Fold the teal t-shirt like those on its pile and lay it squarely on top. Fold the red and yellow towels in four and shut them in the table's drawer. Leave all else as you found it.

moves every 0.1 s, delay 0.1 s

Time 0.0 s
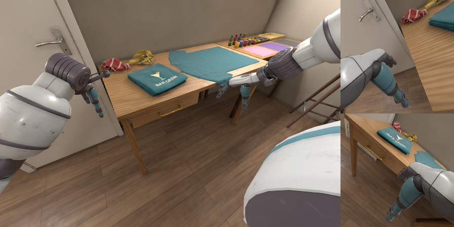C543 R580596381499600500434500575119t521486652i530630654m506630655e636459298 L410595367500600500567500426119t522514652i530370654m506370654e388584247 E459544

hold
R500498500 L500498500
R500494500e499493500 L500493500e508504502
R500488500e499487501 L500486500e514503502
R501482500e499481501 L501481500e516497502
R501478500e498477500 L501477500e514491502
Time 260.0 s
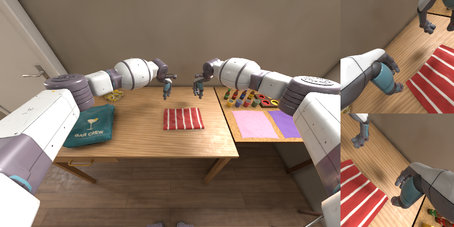C548 R555650436508596473472528592040t521528653i530588654m506588654e611565330 L493651431493596474473473408040t521472653i530412654m506412654e415568338 E500549

R492500497502492501500 L499500487502508499500e484499495
R491501497502491502500 L499501485501509498500
R490502496502491502500 L498502484501509498500
R489499496503490501500 L499500485502510498500
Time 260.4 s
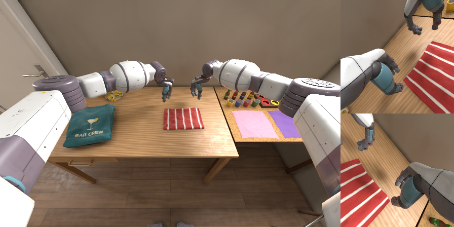C548 R551651435509597477461525589041t521528653i530588654m506588654e612566329 L492651425491597477462476411040t521472653i530412654m506412654e408568336 E500549

R488498496503490501500 L499499484503510498500
R488501495502490502500e500501499 L499501482502510498500
R487502495502489502500 L498502482502510499500
R485501495503489502500 L500501483502511499500
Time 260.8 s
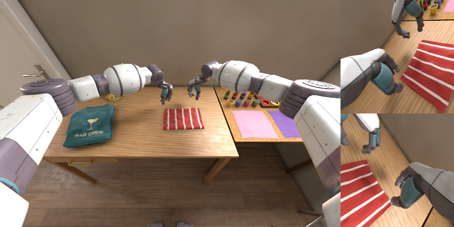C548 R547651434510598482450521584041t521528653i530588654m506588654e613567329 L492651420491598482451480415040t521472653i530412654m506412654e400569333 E500549

R484502495503489502500 L500502482502512498500
R484503494503489502500 L501502481502512498500e485501493
R484501495503488502500 L501501482503512498500e485499493
R482501494502487502500 L502501482503513498500
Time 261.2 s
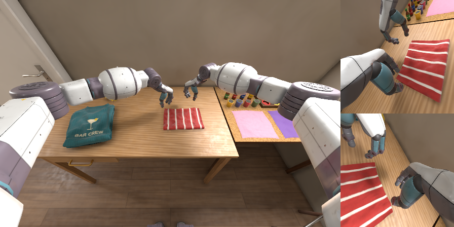C548 R540651432510599488435515574041t521528653i530588654m506588654e613569328 L492652412490599488435484425040t521472653i530412654m506412654e394570329 E500549

R480502494501486503500 L502503481502513498500
R477503493501486503500 L503504479501514497500
R475505492501485503500 L503506478500515497500
R472506492501485503500e486508505 L503507478500515497500
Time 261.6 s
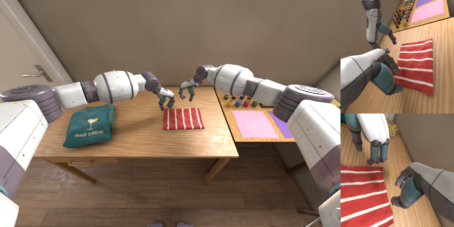C548 R532653429509599493421512560041t521528653i530588654m506588654e610572329 L493653404491599493421489439040t521472653i530412654m506412654e389570326 E500549

R470506492501485503500e484508505 L504507478500515497500
R470508491501485503500e482509505 L503508478501515497500
R469509491501485503500e481512505 L503510478501515497500
R470509492501485503500 L503511479500515497500
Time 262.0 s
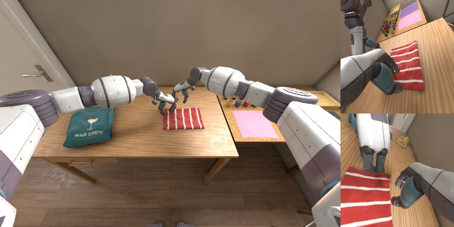C548 R519656426506600496409507541041t521528653i530588654m506589654e604576331 L495656395494600497410493457040t521472653i530412654m506412654e386573323 E500549

R471509492501485503500 L503511482500515497500
R474510493501486502500 L502511485500514497500
R477510494501486502500 L501511487501514498500
R480509495501486503500 L501510490501514498500
